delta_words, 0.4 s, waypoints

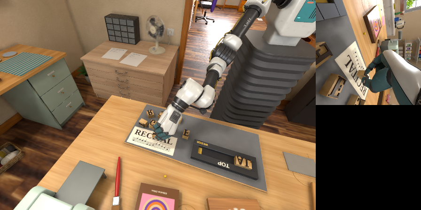R 10 512 346, -58 81 10, -17 0 -99, 3, tips 16 34 124, 17 58 124, 7 45 63, -10 43 56, -22 42 51. Base. Camera 559, 2 70 71, 100 -2 0

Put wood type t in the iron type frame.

R down 11 near 1 ccw 1 close 3t502514496i502486495m500499501r500500500l500500500 B500500500
